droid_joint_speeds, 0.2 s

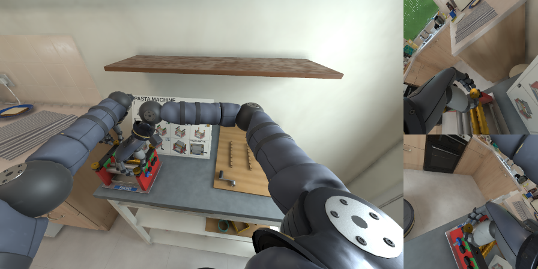R joints 87 33 -83 97 103 -61 -25, 503 -15 141, 0 0 -100, 8 100 0, 22, tips 14 27 125, 24 64 125, 6 64 125, -10 40 66, -21 39 60. L joints 90 -14 -83 24 47 -94 91, 711 26 141, 0 0 -100, -57 -82 1, 23, tips 16 -25 125, 24 -63 126, 6 -64 126, -10 -40 66, -21 -39 60. Torso joints 680. Base. Head -33 39. Camera 121 -47 544, 65 -43 -63, -55 -84 0

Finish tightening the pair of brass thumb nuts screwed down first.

[0.01, -0.01, 0.00, 0.01, -0.01, 0.00, 0.03, 0.95, 0.002, -0.001, 0.001, 0.000, -0.016, 0.000, 0.000, -0.009, 0.000, 0.000, 0.000, 0.000, 0.000, 0.000, 0.000, 0.00, 0.07, 0.00, 0.15, 0.00, -0.05, 0.06, 0.95, 0.000, -0.001, 0.001, 0.000, 0.011, 0.000, 0.000, 0.019, 0.000, 0.000, 0.000, 0.000, 0.000, 0.000, 0.000, 0.000, -0.001, 0.000, 0.00, 0.00, 0.00]
